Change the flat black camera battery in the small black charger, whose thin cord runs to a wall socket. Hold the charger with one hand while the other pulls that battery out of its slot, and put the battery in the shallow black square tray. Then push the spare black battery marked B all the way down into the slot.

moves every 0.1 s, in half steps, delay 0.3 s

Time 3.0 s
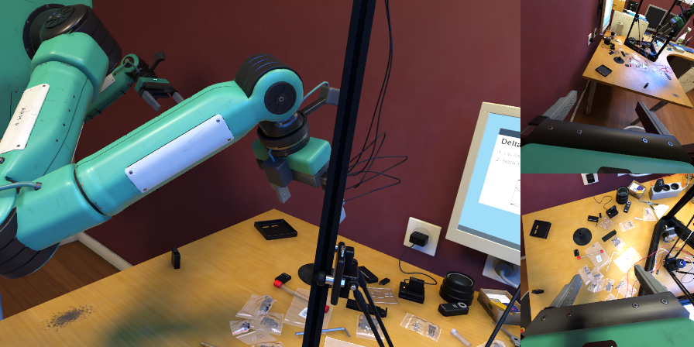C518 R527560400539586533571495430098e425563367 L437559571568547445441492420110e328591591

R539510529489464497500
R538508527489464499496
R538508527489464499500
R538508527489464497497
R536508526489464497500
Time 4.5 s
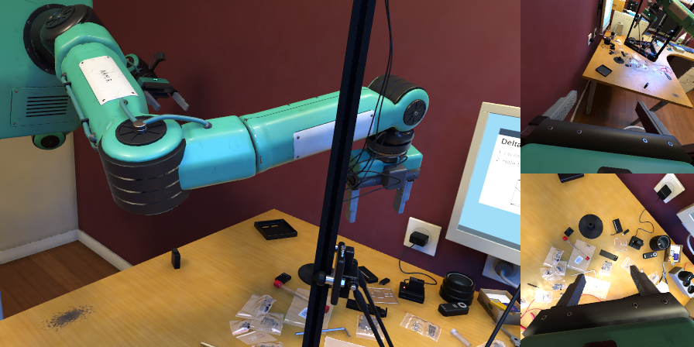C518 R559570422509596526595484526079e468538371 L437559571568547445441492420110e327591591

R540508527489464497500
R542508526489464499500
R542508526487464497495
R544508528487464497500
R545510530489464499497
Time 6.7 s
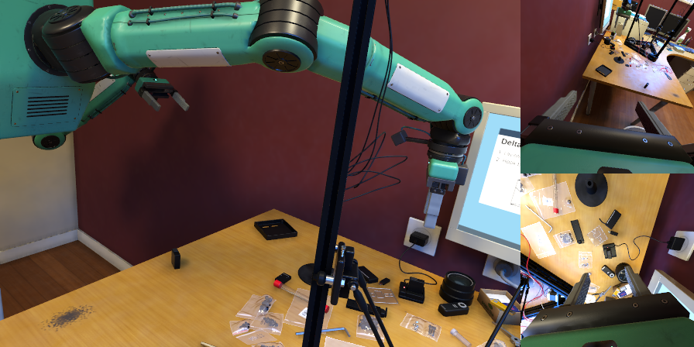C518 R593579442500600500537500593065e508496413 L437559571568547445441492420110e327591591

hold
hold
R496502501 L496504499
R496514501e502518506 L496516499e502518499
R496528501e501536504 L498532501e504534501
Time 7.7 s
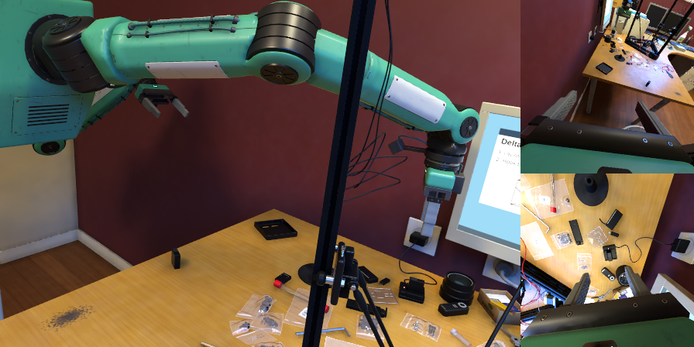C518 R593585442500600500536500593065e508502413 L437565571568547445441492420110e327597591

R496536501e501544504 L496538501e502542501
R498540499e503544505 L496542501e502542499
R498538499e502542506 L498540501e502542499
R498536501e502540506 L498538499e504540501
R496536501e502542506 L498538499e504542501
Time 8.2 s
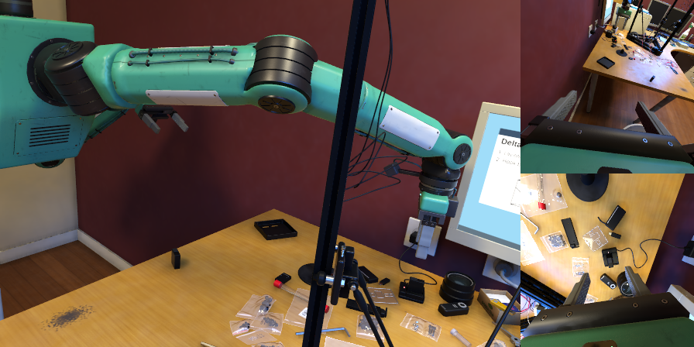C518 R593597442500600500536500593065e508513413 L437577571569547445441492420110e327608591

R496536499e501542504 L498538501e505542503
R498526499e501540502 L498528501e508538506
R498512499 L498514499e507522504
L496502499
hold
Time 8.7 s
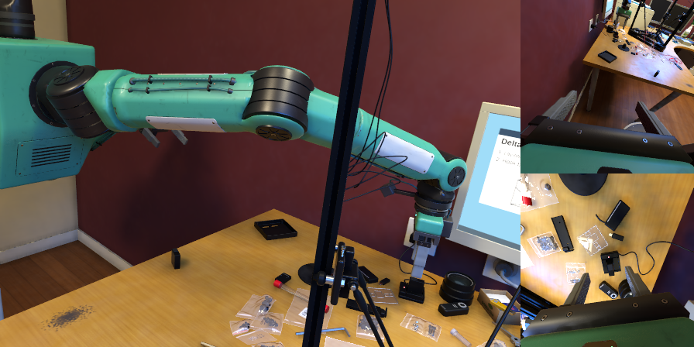C518 R593608442500600500536500593065e508524413 L437588571568547445441492420110e327619591

hold
hold
R509502504
R518508506
R516522506e519504549
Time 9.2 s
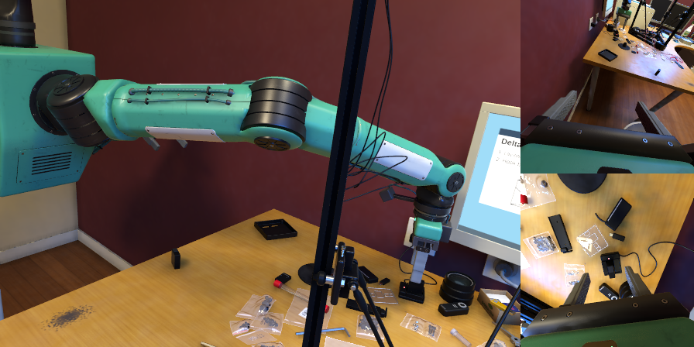C518 R593609442500600500536500593065e508527413 L437590571569547445441492420110e327622591

R507536504e515508542
R499544502499498498500e511504536
R494544502e512500538
R492538502e513490550
R492528500e512482561
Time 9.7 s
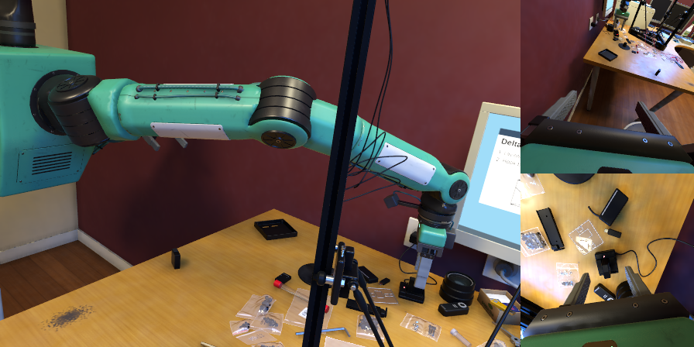C518 R596615444499600500536500593065e511528421 L437590571568547445441491420110e327622591

R494514500e509486551
R498502499e506496531 L498498501
R498500499
hold
hold
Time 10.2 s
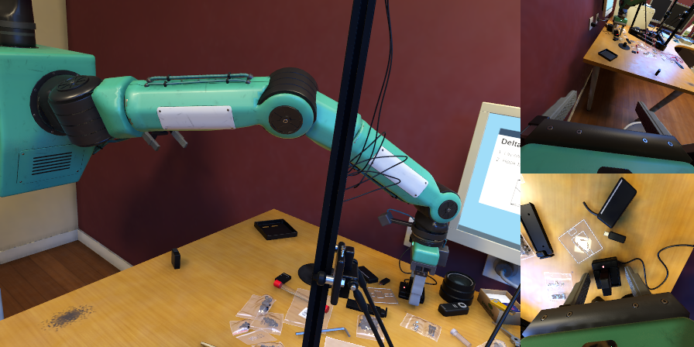C518 R596624444500600500535500594065e514525432 L437590571568547445441491420110e327622591

R496496499500502500460
R496496499500502500460
R496496499500500500460
R496496501500500500460
R498496501500500500490
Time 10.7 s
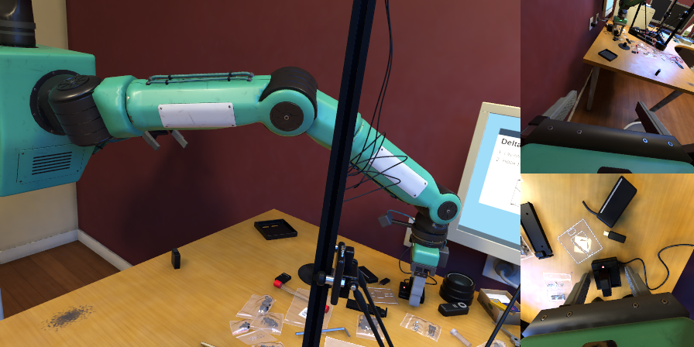C518 R596624444500600500535500594062e514525433 L437590571568547445441492420110e327622591

R498496501500500500490
R498496499499500498490
hold
R496496499
hold
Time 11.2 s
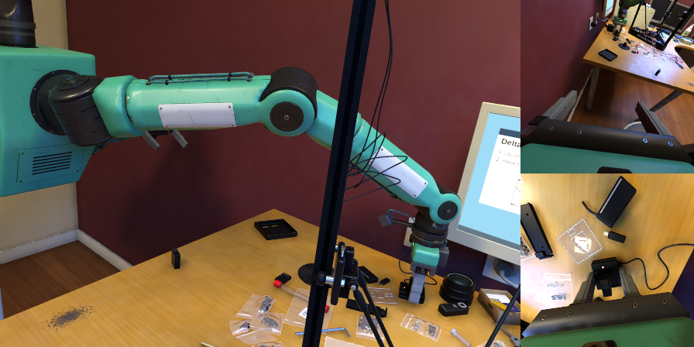C518 R596624444500600500536500593043e514525433 L437590571568547445441492420110e327622591

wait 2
R496486501501500502500
R497472503
R494444508500502500500
R485424514500506500500
R472422534500518500500
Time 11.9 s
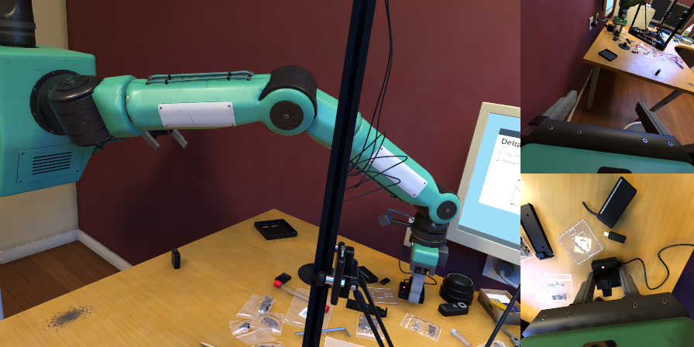C518 R595624444500600500536500593043e514524433 L437590571568547445441492420110e327622591

R457438550500530500500 L499498498
R451464560500536500500 L509500494499500498500
R450482561500536500500e491452535 L524502488499498496496
R451494560501538502500e491460544 L545506476498496494500
R453494560500538500500 L564506467498496494500
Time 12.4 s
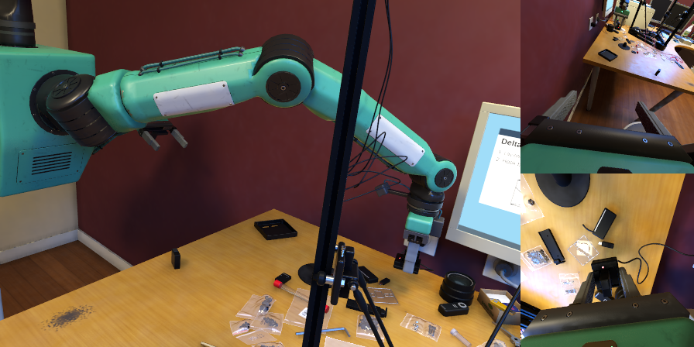C518 R591608450500600500547500588043e510510432 L437590571568547445441492420110e327622591

R455494557500538500500 L575508462498496492500
R452494556500536500500 L578508459498494492495
R454496555500536500500 L580510459497494490500e561512457
R454494555500538500500e493480531 L580508459497494490497e561510455
R455494557501538502500e495488514 L580510459497494490500e559506458
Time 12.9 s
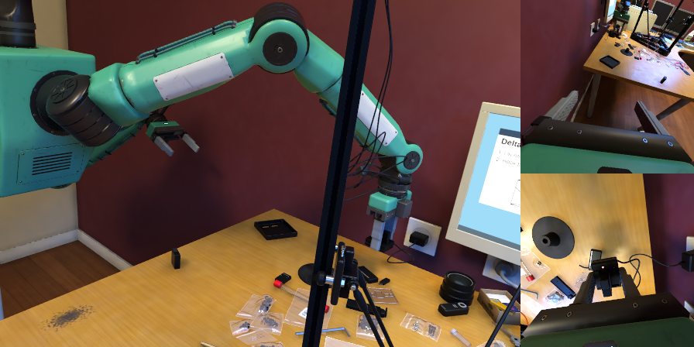C518 R579606466500600500574500568043e506497441 L450592564572543446442493419106e337624587

R456494555500538500500e496492507 L580510459498494492497e556502461
R456496555500538500500e496494509 L580510459498494492500e557500458
R454494555500538500500e497494511 L581508461497494490497e557498456
R454494555500536500500e499496511 L579508461497494490500e555496457
R456494555500536500500e499498511 L578508459497494490497e554492459
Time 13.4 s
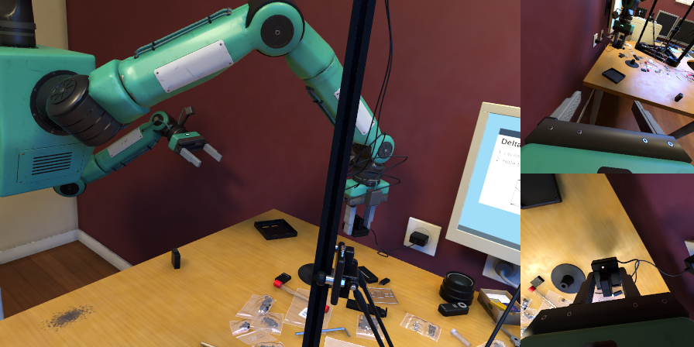C518 R568606480500600500592500539043e504491447 L472595553577537448446495416095e352626576

R454494555500538500500e499500513 L578508459498494492500e554490459
R454496555500538500500e500500515 L579510461498494492500e553488457
R455494557502538499500e500502516 L579508461497494490500e553484457
R453494558502538499500e503502518 L580508459497494490495e552476476
R453494558500538500500e503504520 L578508459498494492500e550466503
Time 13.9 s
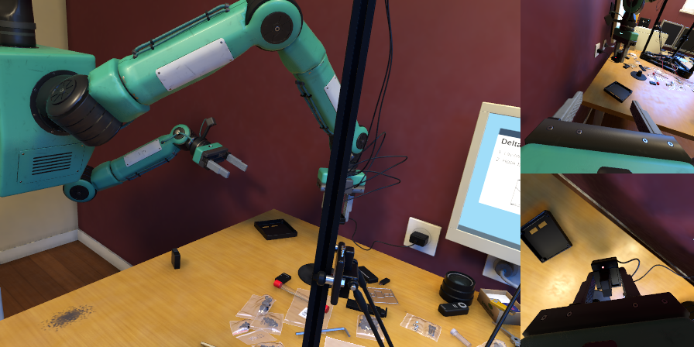C518 R557606495500600499600500506043e502489450 L494597542582529451450498414089e366625565

R453496558500536500500e504508522 L577508462498494492497e552458516
R455496557500534500500e505510519 L577508462497496490500e553454515
R457494550500532500500e508512514 L571506463497496490500e553450513
R468494537500524500500e507512511 L553506474498496494500e543454516
R479496522500514500500e506510507 L533502483e529464517
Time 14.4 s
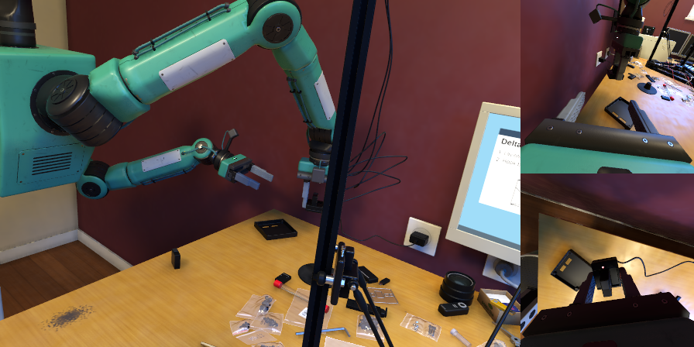C518 R545605510500600500596500473043e502488454 L515600531586522455453499411081e379618561

R488496511 L515500494499498498500e518480512
R495496503 Le507492504
hold
hold
hold
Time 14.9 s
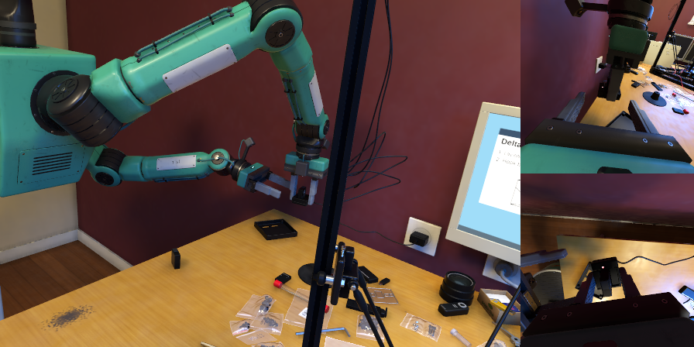C518 R538605519500600499590500456043e503490457 L528602525588518456456501410081e388608564

hold
L496496499
R500498500 L494494500
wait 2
R498496499
hold
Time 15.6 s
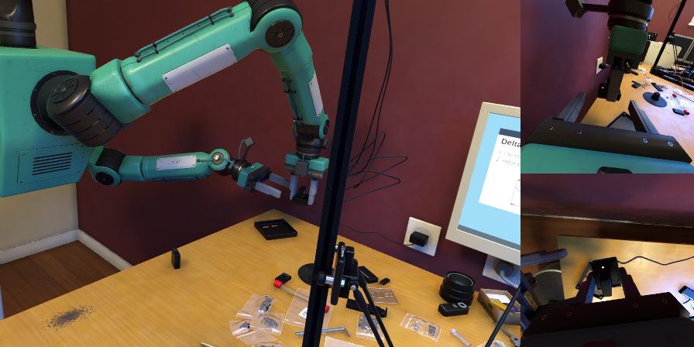C518 R539605519500600500590500456043e503490457 L527602525588517456456501410081e388608565

L502502493500500500493
L514508484e519484493
L518508483e523470510
L510500489e519460534
Le513456550
Le513454550
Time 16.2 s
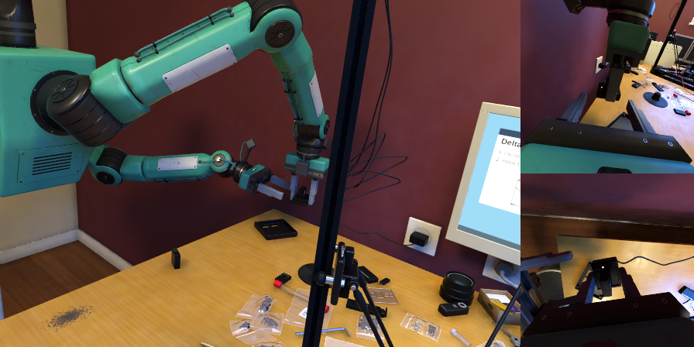C518 R539605519500600500590500456043e503490457 L529603523588517456456500410074e389607564

L496496499e514450546
L499496496500502500496e517446541
L513502488e529448515
L529508478
L536508472
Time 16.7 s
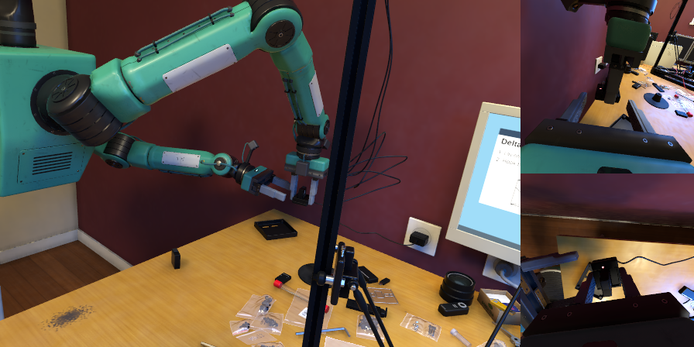C518 R539605519500600500590500456043e503490457 L530603523588517457456500410074e393597575

L531506477500500500500
L521502486
L509500494e510500477
L499498498
hold
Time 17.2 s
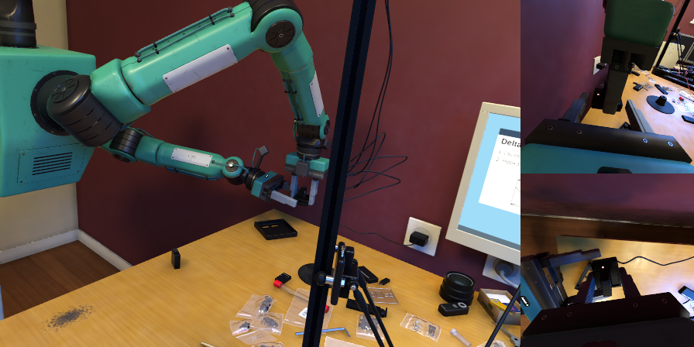C518 R539605519500600500590500456043e503490457 L539606518588517456455500411070e400590570

hold
L495496497500500500460
L496496499500500500460
L496496499500500500460
L495496497500500500490
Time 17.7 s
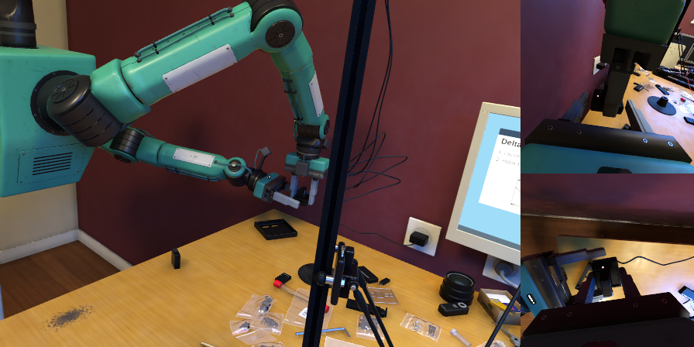C518 R539605519500600500590500456043e503490457 L540606518588517456455500411070e402589568

L495496497500500500490
L495496497500500500490
hold
hold
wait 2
R498496501502500499511
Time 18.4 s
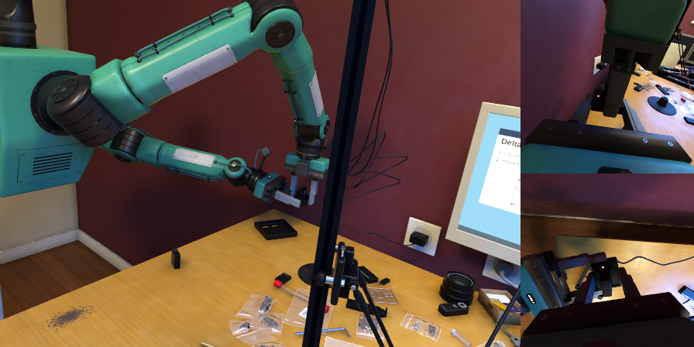C518 R539605519500600499590500456043e503490456 L540606518588518456455500411052e402589568

hold
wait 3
R496496501503502497500e505508488
R496494501511502493500e508510469
R498490501520500491500
R496488501528498487500
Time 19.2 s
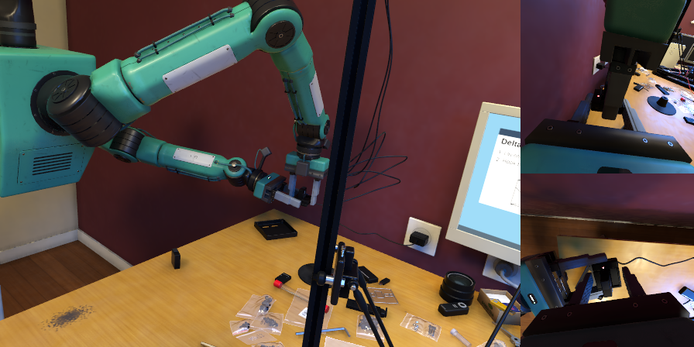C518 R539605519500600500590500456054e503490456 L540606518588518456455500411052e402589568

R497486503533500483500
R495484505535500483500e493500442
R497482505535500483500e493500448
R499484502533500485500e490494463
R499484502531500486500e487484483
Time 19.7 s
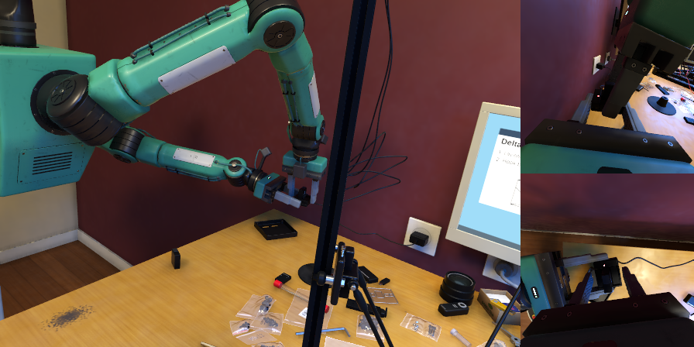C518 R539603519510598519590500456054e502489444 L540606517588518456455500411052e402589568

R496486501528500487500e486480502
R496488501518500491500e488482511
R496492501511500495500e495488514
R496494501505500497500e502498506
Re504504501 L496496499
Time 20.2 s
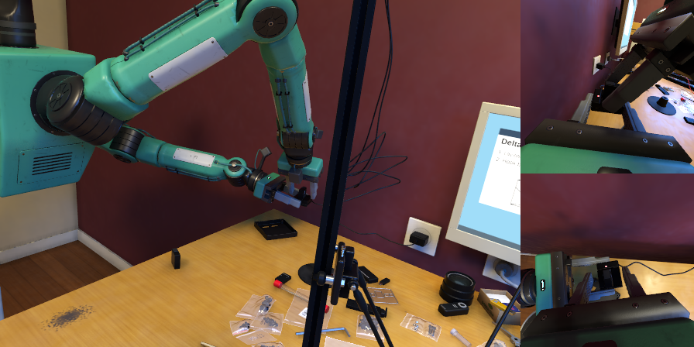C518 R539600520522586546590500456054e498485437 L540606518588518456455500411052e402589568

R498498499
hold
R498498499500500500480
R499498498
R499496496500498500500
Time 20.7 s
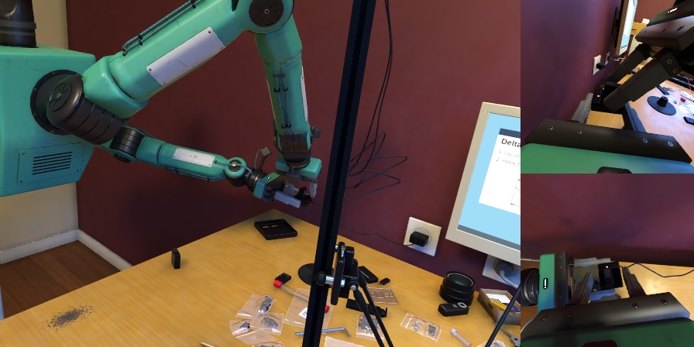C518 R539599520525583550590500456054e497482439 L540606518588518456455500411052e402589568

hold
hold
R496498501
R496498501500500500466
hold
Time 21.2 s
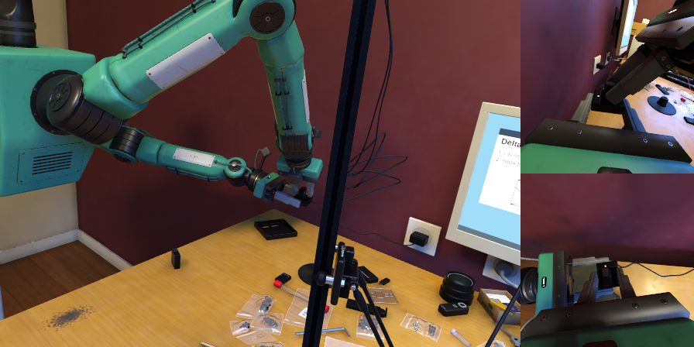C518 R539599519524583551590500457034e498484435 L540606518588518456455500411052e402589568

hold
hold
R496498501
hold
hold
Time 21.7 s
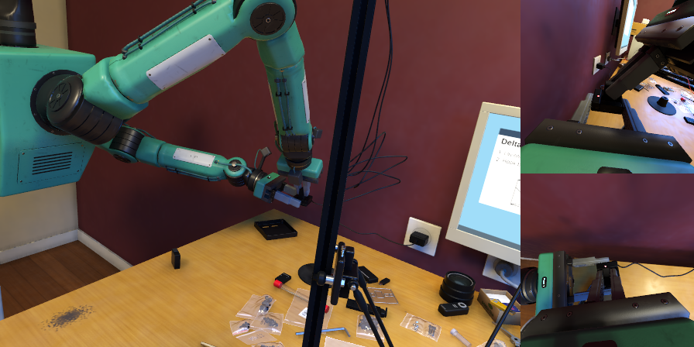C518 R539599519524583551590500457012e498484434 L540606518588518456455500411052e402589568

hold
hold
hold
R494498500
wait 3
R498488501
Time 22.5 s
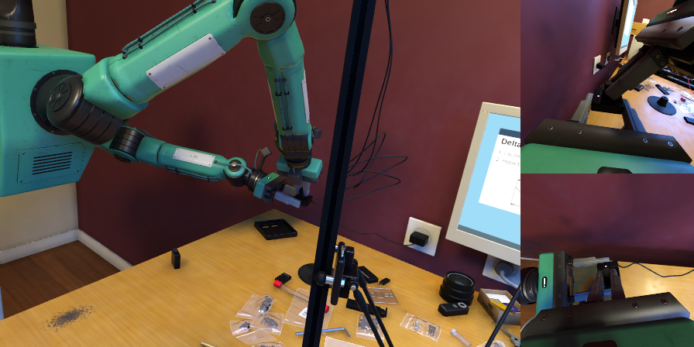C518 R539599519524583551590500457012e498484435 L540606518588518456455500411052e402589568

R496474501
R493458498499498498500
R485450491499492498500
R470460481500484500500
R455480468501474502500
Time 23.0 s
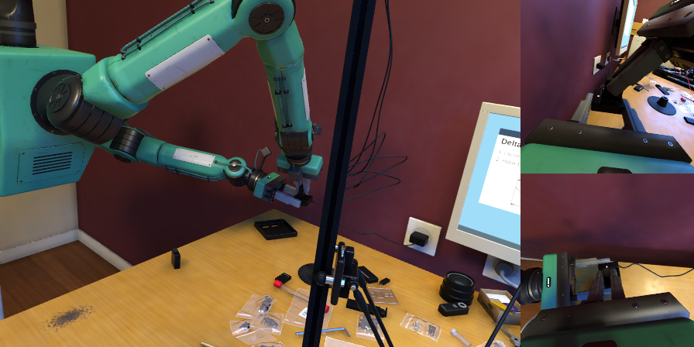C518 R539596519524583551590500457012e497484433 L540606518588518456455500411052e402589568

R445496463500468500500
R443510463500466500500
R446532466500468500500
R453558471500474500500
R470572481500484500500
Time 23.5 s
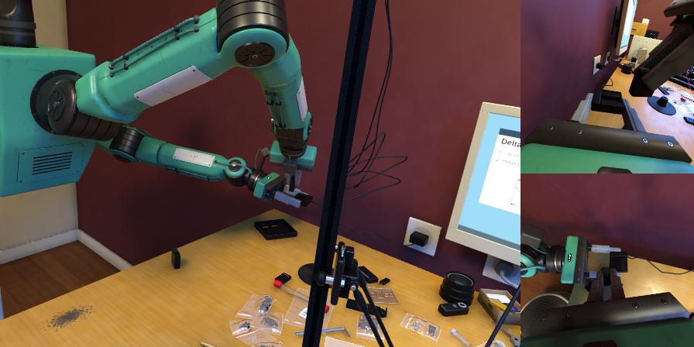C518 R530590512514583554597500475012e495495409 L540606517588518456455500411052e402589568

R488570493
R497554497
R498534499
R498512499
hold
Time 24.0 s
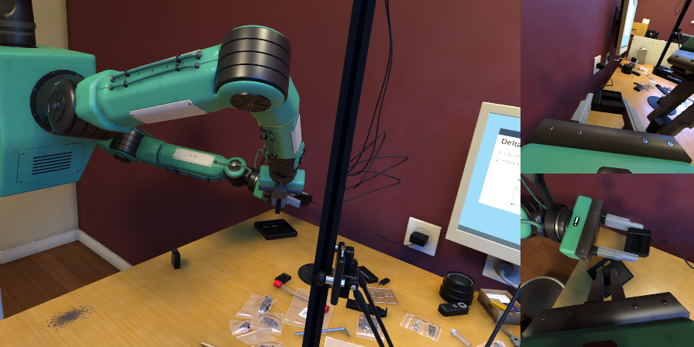C518 R522606507505583555600500491012e497510400 L540606518588518456455500411052e402589568

hold
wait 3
R498506499
R500518500e509510510
R502532499e514518515
R504540501e516524514
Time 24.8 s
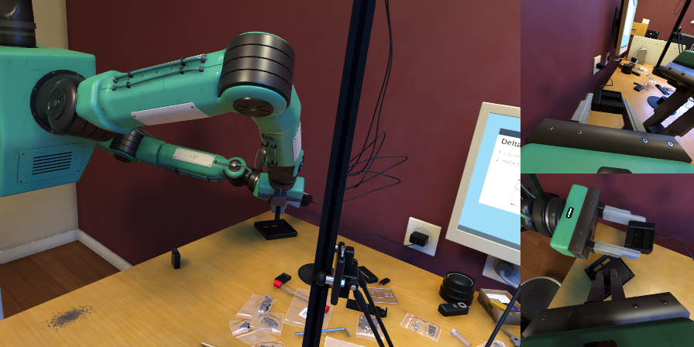C518 R522609507505583556600500491012e498512402 L540606518588518456455500411052e402589568

R502534501e516526512
R498524501e511516512
R498512501e506506509
R498506501e505510505
Re502506501
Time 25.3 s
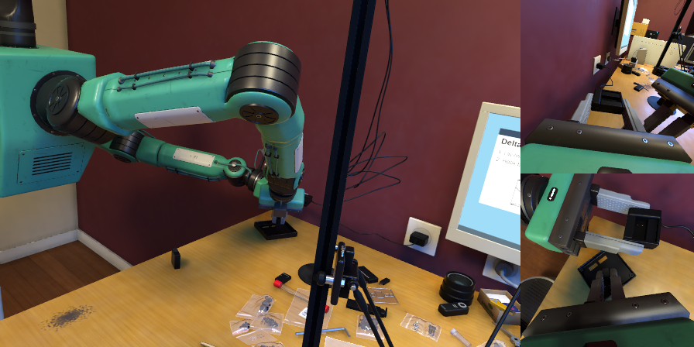C518 R524617507505583555600500491012e501515405 L540606518588518456455500411052e402589568

Re502506501
R496498499 L496496499
hold
hold
R496502499
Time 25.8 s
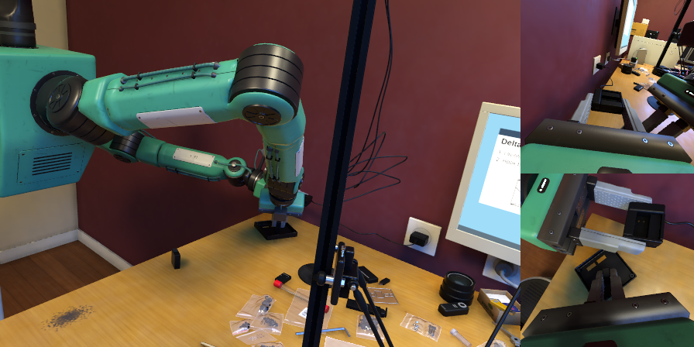C518 R524619508505583556600500491012e502516406 L540606518588518456455500411052e402589568

R496506499
R498498499
hold
hold
R496498499
hold
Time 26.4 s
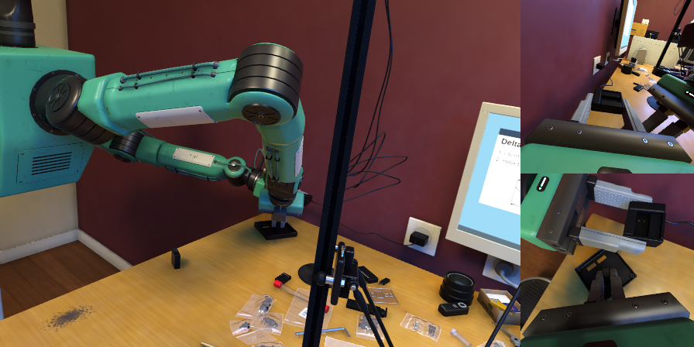C518 R524619508505583556600500491012e502516406 L540606518588518456455500411052e402589568

hold
R496498499500500500520
hold
hold
hold
